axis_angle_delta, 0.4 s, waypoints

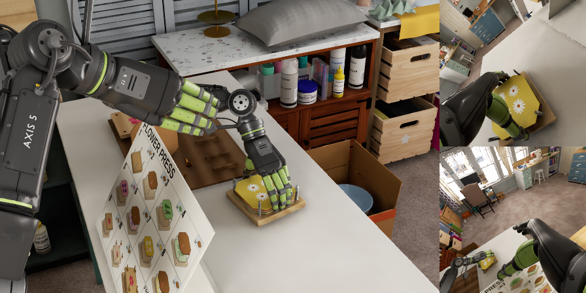R 412 -241 479, 38 68 -63, 82 -56 -11, 96, tips 15 -12 123, 21 106 124, 4 106 125, -13 107 122, -28 104 102. L 619 67 31, 1 -1 -100, -33 94 -1, 96, tips 15 22 117, 22 -116 118, 4 -115 120, -13 -115 117, -28 -105 101. Base. Camera 357 -999 870, 13 83 -54, 98 -17 -4

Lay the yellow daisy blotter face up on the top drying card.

right position: 0.0 0.0 0.0; rotation: -0.77 -0.62 0.14 0.1
left position: -0.1 0.0 -0.3; rotation: -0.97 -0.13 0.19 0.1; thumb: 0.1 0.4 -0.2; index: 0.0 -0.4 -0.3; middle: 0.0 -0.4 -0.3; ring: 0.0 -0.4 -0.2; little: 0.0 -0.4 -0.3
base: 0.0 0.0 0.0
